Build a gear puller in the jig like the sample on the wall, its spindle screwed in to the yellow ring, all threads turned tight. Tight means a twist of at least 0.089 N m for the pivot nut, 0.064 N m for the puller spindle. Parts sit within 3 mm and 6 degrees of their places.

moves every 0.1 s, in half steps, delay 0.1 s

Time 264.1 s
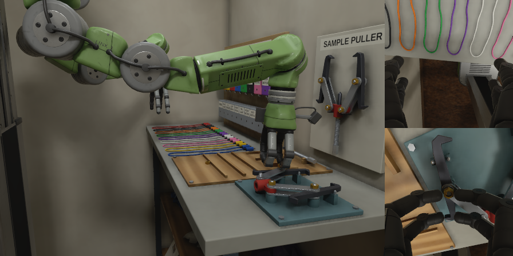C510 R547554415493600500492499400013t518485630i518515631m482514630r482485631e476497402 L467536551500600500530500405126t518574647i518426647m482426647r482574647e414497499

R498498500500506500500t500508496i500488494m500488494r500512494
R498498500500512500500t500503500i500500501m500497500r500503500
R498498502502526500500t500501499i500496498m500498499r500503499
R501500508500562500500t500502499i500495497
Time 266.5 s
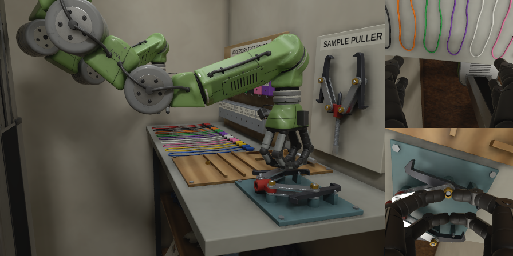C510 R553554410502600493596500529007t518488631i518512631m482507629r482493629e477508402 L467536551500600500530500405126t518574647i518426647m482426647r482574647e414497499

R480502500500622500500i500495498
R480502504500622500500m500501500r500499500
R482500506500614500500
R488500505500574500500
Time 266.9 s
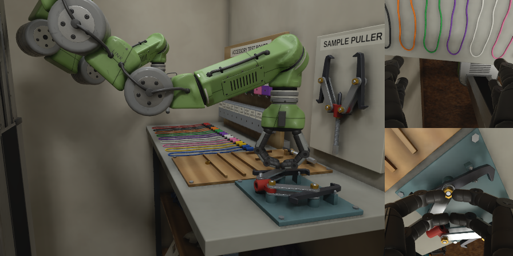C510 R550554411497600494585500447007t518488630i518512631m482508629r482492629e477509402 L467536551500600500530500405126t518574647i518426647m482426647r482574647e414497499

hold
hold
Rm500499500r500501500
hold
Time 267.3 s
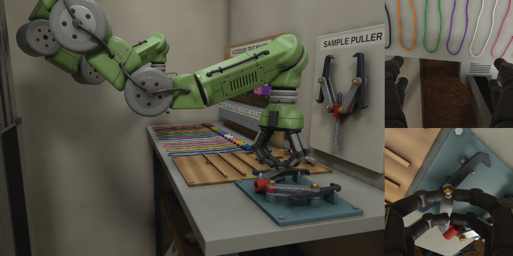C510 R549554411496600495577500436007t518488630i518512631m482508629r482493629e477509402 L467536551500600500530500405126t518574647i518426647m482426647r482574647e414497499

Rt500501500i500498499
R500500498500492500500t500499500i500501500m500501500r500499500
R504502498500456500500m500502500r500498500
R510500495500410500500t500498500i500502500m500503500r500497500
R514500495500384500500t500497500i500503500m500503500r500497500
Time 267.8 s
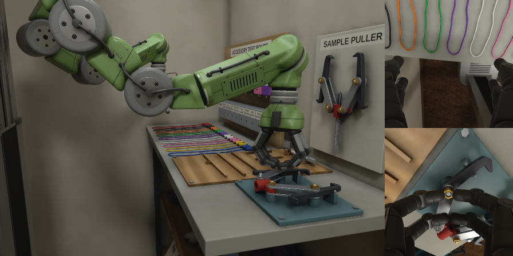C510 R550555411498600494593500463010t518487630i518513631m482509629r482491629e477509402 L467536551500600500530500405126t518574647i518426647m482426647r482574647e414497499

R516500496500378500500t500497500i500503500m500503500r500497500
R516498500500378500500
R515496505500376500500i500501500m500503501r500497501
R513498509500376500500r500497501
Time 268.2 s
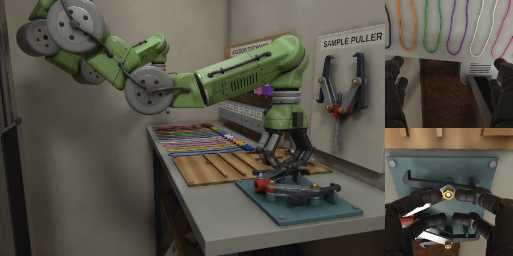C510 R554555411503600494588500547015t518484630i518516631m482513629r482488629e477508402 L467536551500600500530500405126t518574647i518426647m482426647r482574647e414497499

R511498511500376500500i500499500m500502501r500497501
R507500513500378500500m500502501r500498501
R506498516502378498500t500501500
R502498516502376500500
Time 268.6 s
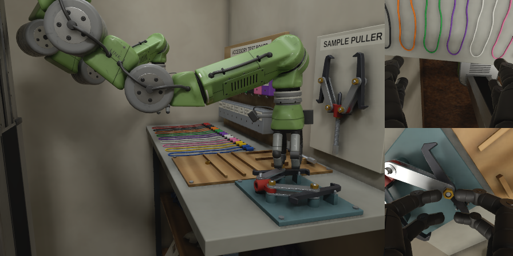C510 R556555414507600499520500598015t518484630i518515631m482515630r482485630e477507402 L467536551500600500530500405126t518574647i518426647m482426647r482574647e414497499

R498498516500378500500
R492500517500378500500
R489500515500378500500
R487498511502376500500
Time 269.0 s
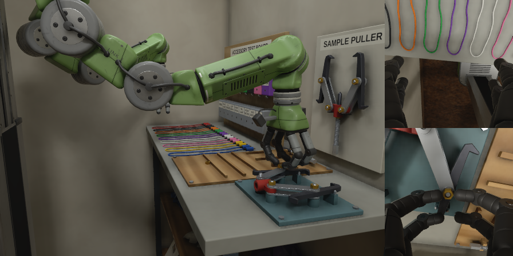C510 R555555418505600504438500578014t518485630i518515631m482515630r482485630e477506402 L467536551500600500530500405126t518574647i518426647m482426647r482574647e414497499

R483498510502376500500
R480498506500378500500
R480498504500378498500
R482498500500376500500
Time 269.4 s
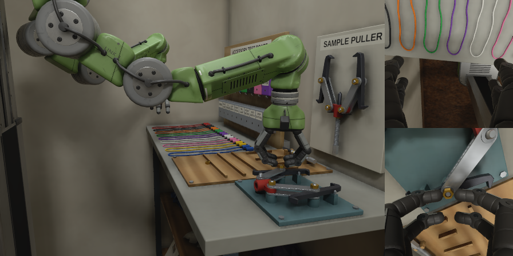C510 R552555419500600507400500503014t518485630i518515631m482515630r482485630e477504402 L467536551500600500530500405126t518574647i518426647m482426647r482574647e414497499

R482500496500376500500
R483498490500376500500
R483500488500376500500
R486498485502378500500
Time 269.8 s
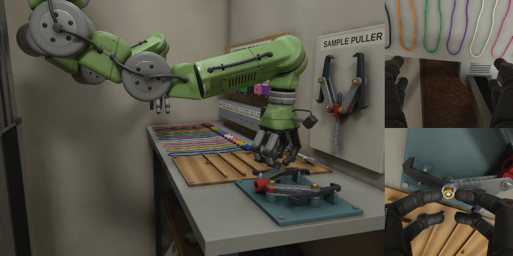C510 R549555418495600504434500425014t518485630i518515631m482515631r482485630e476501402 L467536551500600500530500405126t518574647i518426647m482426647r482574647e414497499

R490498485502380500500
R495498486500416500500
R497498494500462500500
R498498498
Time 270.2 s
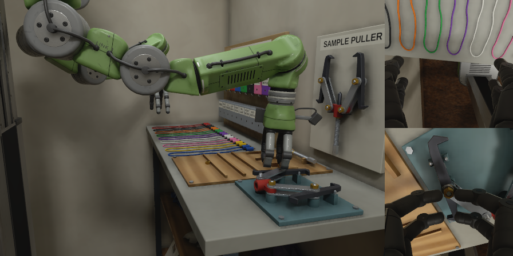C510 R547555415493600501488500401014t518485630i518515631m482515631r482485630e476499402 L467536551500600500530500405126t518574647i518426647m482426647r482574647e414497499

hold
Rt500502500i500498500m500498500r500501500
R498500500500502500500t500501499i500498499m500498499
R498500500500506500500t500506497i500490495m500490495r500510495
R498498500500512500500t500503500i500497500m500497500r500503500
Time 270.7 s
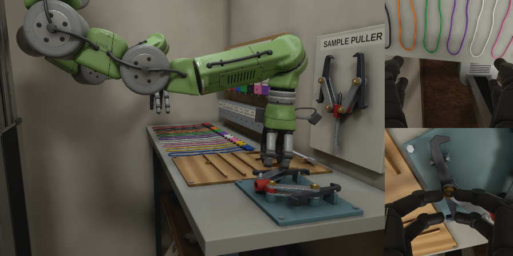C510 R547555415493600501487500401011t518487630i518513630m482513630r482486630e476499402 L467536551500600500530500405126t518574647i518426647m482426647r482574647e414497499

R500498502500520500500t500501500i500496499m500497499r500503499
R503500506500552500500t500501499i500496498
R505500512500590500500t500503499i500495498m500498499r500502499
R507500513500614500500i500494498m500497499r500503499
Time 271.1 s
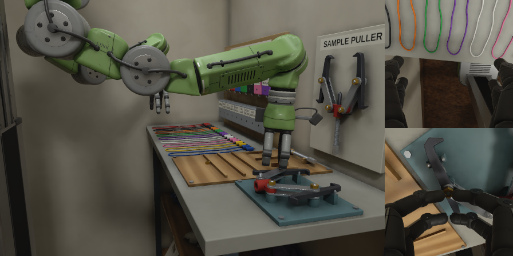C510 R548555416493600503461500408008t518488629i518512630m482509628r482491629e476500402 L467536551500600500530500405126t518574647i518426647m482426647r482574647e414497499

R509500513500622500500t500504499i500493497m500497499r500503499
R513500509500622500500t500505498i500491496m500496499r500504499
R515500505500622500500t500506497i500490495r500504498
R516500500500622500500m500496498r500505498
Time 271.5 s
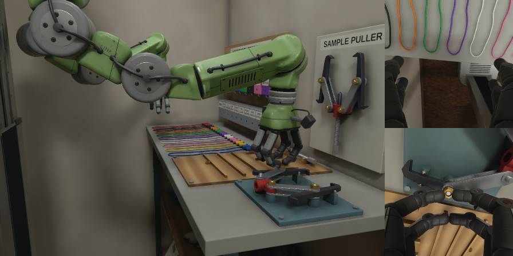C510 R551554419498600507405500469007t518488630i518512630m482506628r482493628e477503402 L467536551500600500530500405126t518574647i518426647m482426647r482574647e414497499

R516502498500620500500t500507496i500489494m500495497r500505497
R514502495500620500500t500506497i500490495m500497498r500503498
R513500491500622500500t500505498i500492496m500498499r500502499
R511500487500622500500t500504498m500499500r500501500
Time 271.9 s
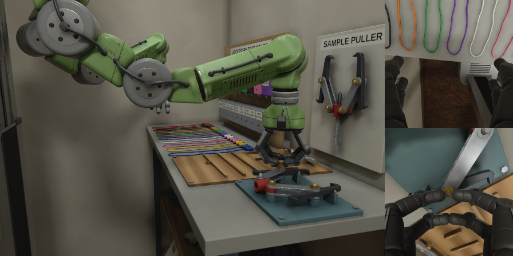C510 R554554419504600506414500552007t518488630i518512631m482506628r482494628e477506402 L467536551500600500530500405126t518574647i518426647m482426647r482574647e414497499

R509502485500622500500i500493496
R504502483500622500500i500494497m500500501r500499500
R500500482500620500500t500503499
R496502482500620500500i500495497m500501500
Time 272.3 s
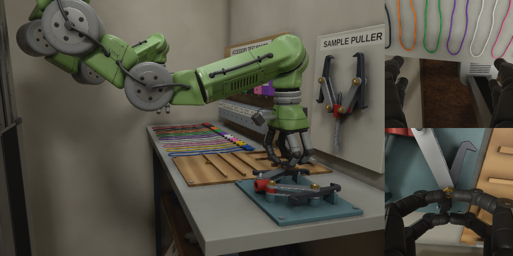C510 R556554415507600501484500599007t518488630i518512631m482507629r482493629e477507402 L467536551500600500530500405126t518574647i518426647m482426647r482574647e414497499

R494502482500622500500
R490502483500622500500
R486502485500622500500i500494497m500499500r500501500
R483500490500622500500m500498499r500502499
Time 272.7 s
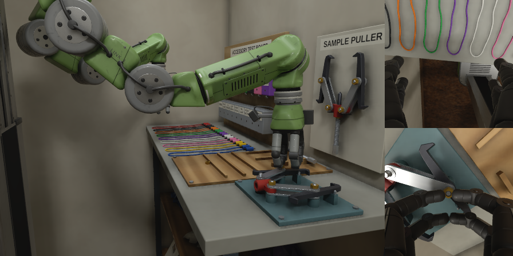C510 R555555412505600496564500577007t518488630i518512630m482508629r482492628e478508402 L467536551500600500530500405126t518574647i518426647m482426647r482574647e414497499

R481500492500622500500t500504498i500493496
R482502496498622500500
R480502498498622500500i500493497r500501500
R480500502500620500500
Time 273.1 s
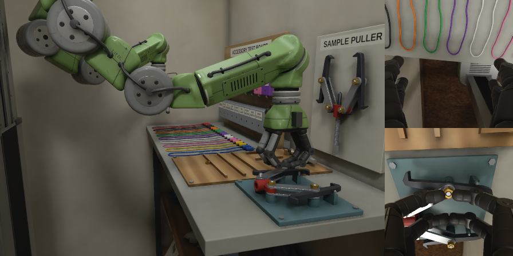C510 R552555410500600493600500501007t518488630i518512630m482507628r482493628e477509402 L467536551500600500530500405126t518574647i518426647m482426647r482574647e414497499

R482500506500618500500
R486500505500582500500
R492500503498536500500
Rt500503499i500494497
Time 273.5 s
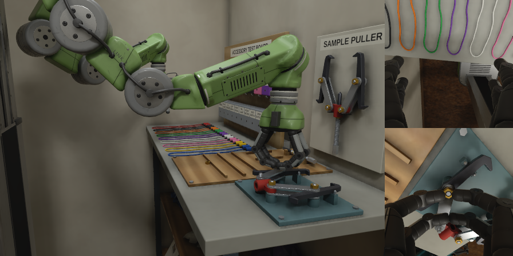C510 R549555411496600495578500438007t518488630i518512631m482507628r482493629e477510402 L467536551500600500530500405126t518574647i518426647m482426647r482574647e414497499

Rm500499500r500500499
Rt500502499i500495498m500500501r500499500
Rt500501500i500498499m500500499r500500501
R500502498500492500500t500499500i500501500m500500499r500501500
R504502496500456500500m500501500r500499500
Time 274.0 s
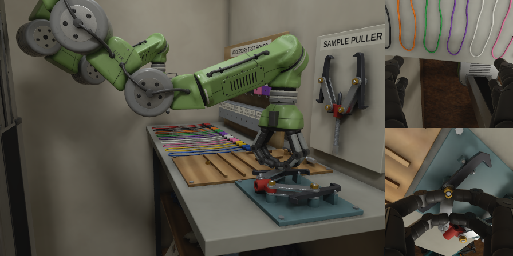C510 R549555411496600494578500437007t518488630i518512631m482507628r482492629e477509402 L467536551500600500530500405126t518574647i518426647m482426647r482574647e414497499

R509500493500412500500t500498500i500502500m500502500
R514500495500384500500t500497500i500503500m500503500r500497500
R516500498500376500500t500497500i500503500m500503500r500497500
R516498502500378500500
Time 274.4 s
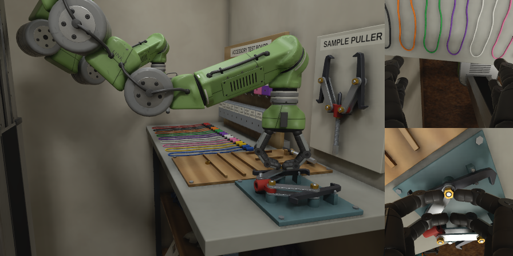C510 R552555410500600493600500494013t518486630i518515630m482509628r482490629e477509402 L467536551500600500530500405126t518574647i518426647m482426647r482574647e414497499

R517496504500378500500i500501500m500503501r500497500
R513498507500378500500i500499500m500504501r500496501
R511498511500378500500i500499500m500504501
R507498513502376500500m500503501r500498501
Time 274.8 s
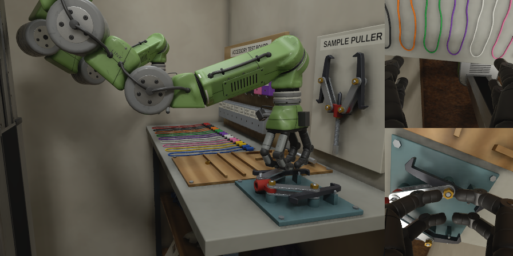C510 R555555412505600495569500573015t518484630i518516630m482513629r482487629e477508402 L467536551500600500530500405126t518574647i518426647m482426647r482574647e414497499

R506498516502376500500r500499501
R502500516500378500500m500501501r500499501
R498498516500378500500
R494498517500378500500
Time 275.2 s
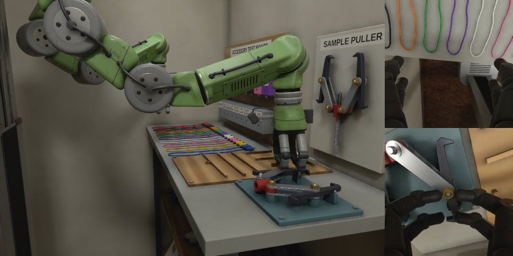C510 R556555415506600501488500599015t518484630i518515630m482515630r482485630e477507402 L467536551500600500530500405126t518574647i518426647m482426647r482574647e414497499

R489498515500378500500
R485500514502378500500
R483498510502376500500
R482498506502376498500
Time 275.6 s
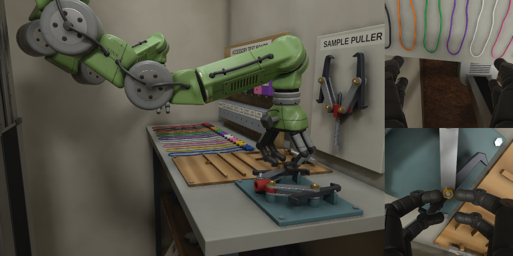C510 R554555419503600506417499555015t518484630i518515630m482515630r482485631e477505402 L467536551500600500530500405126t518574647i518426647m482426647r482574647e414497499

R480498502500378498500
R480500498500378500500
R480500496500376500500
R483498492500378500500
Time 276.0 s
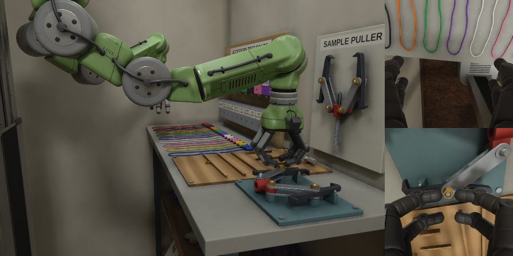C510 R551555419498600507404500471015t518484630i518515630m482515630r482485631e476503402 L467536551500600500530500405126t518574647i518426647m482426647r482574647e414497499

R485498487500378500500
R488498485500378500500
R490500485500380500500
R493498489500416500500
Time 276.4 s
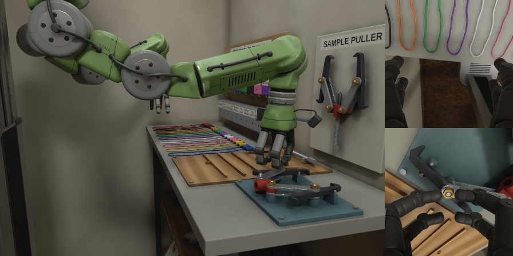C510 R548555416493600502460500408015t518484630i518515630m482515630r482485631e476500402 L467536551500600500530500405126t518574647i518426647m482426647r482574647e414497499

R495498494500462500500
hold
hold
R498498500500504500500t500502500i500498500m500499500r500502500
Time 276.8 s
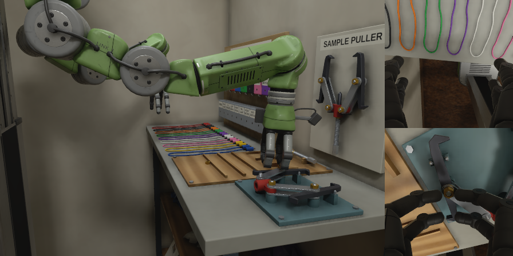C510 R547555415493600501486500401015t518484630i518515630m482515630r482485631e476499402 L467536551500600500530500405126t518574647i518426647m482426647r482574647e414497499

R498498500500506500500t500505500i500495500m500495500r500505500
R500498500500512500500
R500500502500524500500t500501499i500497498m500497498r500503498
R501500508500560500500t500501498i500496497m500497497r500503497
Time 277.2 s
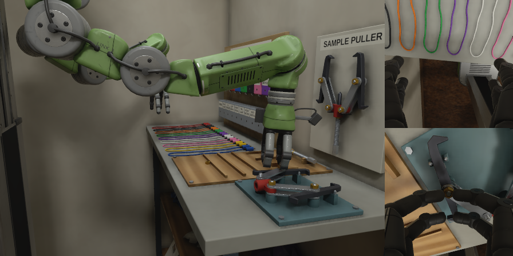C510 R548555416493600501480499402008t518488630i518512631m482511630r482489631e476499402 L467536551500600500530500405126t518574647i518426647m482426647r482574647e414497499

R503500512500594500500t500503499i500494497m500496498r500504498
R507500513500612500500
R511500511500616500500t500504499m500497499r500503499
R513500509500618500500t500505498i500492496m500497499r500504499
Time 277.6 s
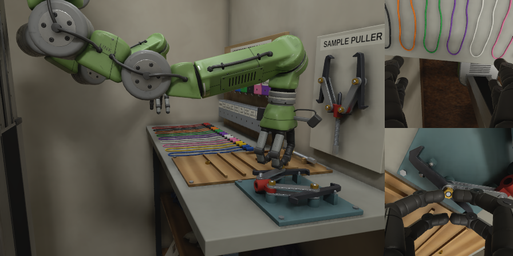C510 R549555418495600505424499435008t518488630i518512630m482508628r482493628e477502402 L467536551500600500530500405126t518574647i518426647m482426647r482574647e414497499

R515500505500618500500i500491495m500496498r500504498
R514500501500618500500t500506497i500489495m500495498r500505498
R514500499500616500500t500507497
R514500495500616500500
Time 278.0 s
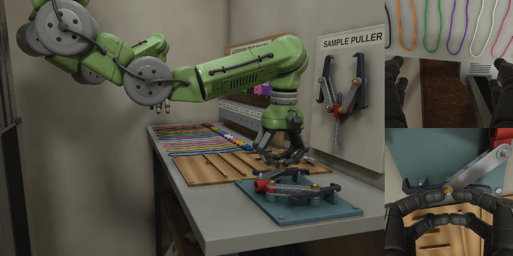C510 R553555419500600507401500512008t518488630i518512631m482507628r482494628e477505402 L467536551500600500530500405126t518574647i518426647m482426647r482574647e414497499

R513500491500618500500t500506497i500490495m500497498r500503498
R511502489500618500500t500505498i500492496m500498499r500502499
R509502487500616500500t500504498i500493497m500500501r500501500
R504502483500616500500t500503498i500494497r500499500
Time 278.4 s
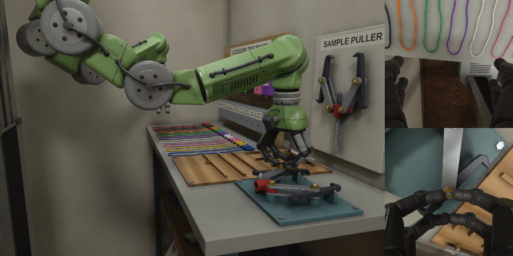C510 R556555417505600504442500581008t518488630i518512631m482507628r482494628e478507402 L467536551500600500530500405126t518574647i518426647m482426647r482574647e414497499

R502502484500618500500t500503499i500495498m500501501r500499501
R498502482500618500500t500502499i500496498m500501500r500499500
R494500482498618500500r500499500
R490502483498618500500
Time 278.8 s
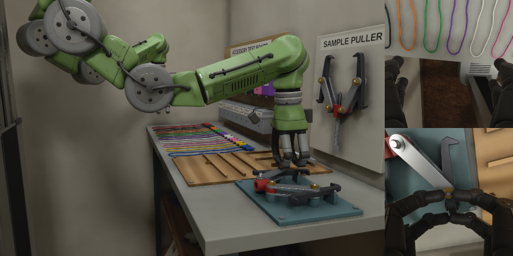C510 R556555414507600499521499598008t518488630i518512631m482508629r482493629e478508402 L467536551500600500530500405126t518574647i518426647m482426647r482574647e414497499

R488502485500616500500t500503499i500495498r500501500
R485502487500616500500i500494497m500499499r500502499
R483500490500618500500t500504498m500498499
R481502494498618500500
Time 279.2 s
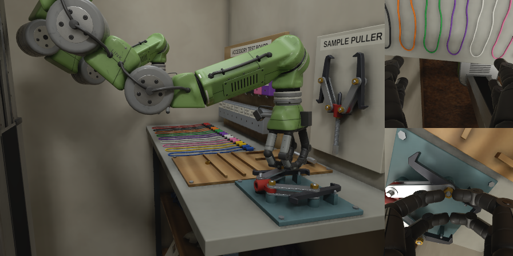C510 R554555411503600494586500551008t518488630i518512631m482508629r482493629e477509402 L467536551500600500530500405126t518574647i518426647m482426647r482574647e414497499

R482502498498616500500
R480500502500616500500
R482500504500610500500
R488502503500572500500
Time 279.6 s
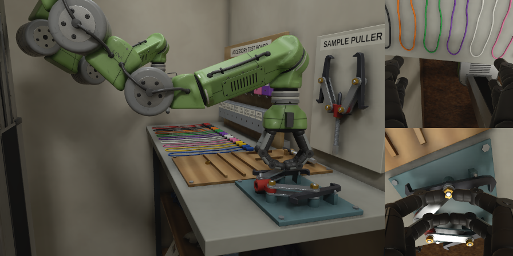C510 R551555410498600494596500471008t518488630i518512631m482507628r482493629e477509402 L467536551500600500530500405126t518574647i518426647m482426647r482574647e414497499

hold
hold
hold
Rt500502500i500497499m500499500
